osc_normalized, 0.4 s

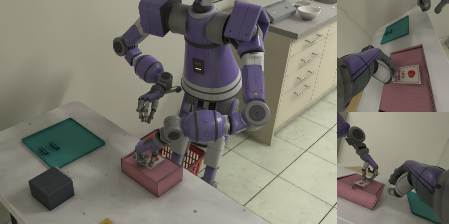R 259 -116 154, 63 22 -74, 77 -16 61, 16, tips 15 31 124, 24 62 125, 7 63 125, -10 40 66. L 421 -3 85, 0 0 -100, -29 96 -1, 12, tips 15 -33 125, 24 -60 126, 7 -60 126, -10 -40 66. Base. Camera 1358 671 1054, -72 -44 -54, -54 84 2

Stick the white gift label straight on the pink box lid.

[0.000, 0.000, 0.000, 0.000, 0.000, 0.000, 0.66, 0.000, 0.000, 0.000, 0.000, 0.000, 0.000, 0.000, 0.000, 0.000, 0.000, 0.000, 0.000, -0.148, 0.031, 0.080, 0.000, 0.000, 0.000, 0.63, 0.009, -0.015, -0.006, -0.003, 0.011, -0.004, -0.001, -0.004, -0.006, 0.000, 0.000, 0.000, 0.000, 0.000, 0.000]
